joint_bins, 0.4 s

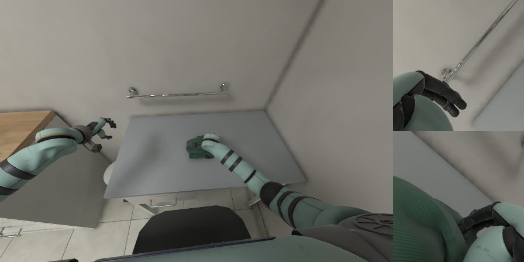R joints 25 13 -34 85 13 -91 91, 505 -134 247, 8 -4 -100, 93 -37 9, 60, tips 13 3 105, 18 75 106, 4 76 105. L joints 13 69 -19 120 49 -53 55, 479 321 444, 34 -6 -94, -92 16 -35, 35, tips 13 -16 104, 18 -63 106, 3 -63 105. Torso joints 364. Base. Head -6 49. Camera 84 -6 881, 64 -7 -77, -10 -99 0

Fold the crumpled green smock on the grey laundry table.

128 128 128 128 128 128 128 151 128 134 128 128 124 128 128 125 128 128 128 128 128 128 128 128 110 128 128 128 128 128 128 128 128 128 128 128 128 128 128 128
